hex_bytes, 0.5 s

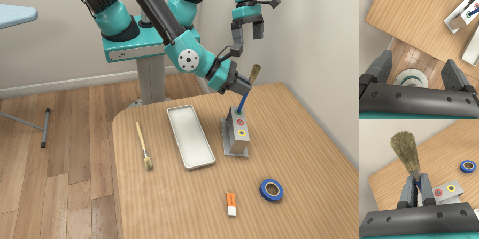R 211 417 461, 90 35 -27, -29 0 -96, 12. L 269 402 707, 23 84 -49, -83 -9 -55, 94. Camera 1390, 4 78 62, 100 -5 0

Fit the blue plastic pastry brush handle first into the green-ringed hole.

6C080387F800800800FFA800800800800800800000
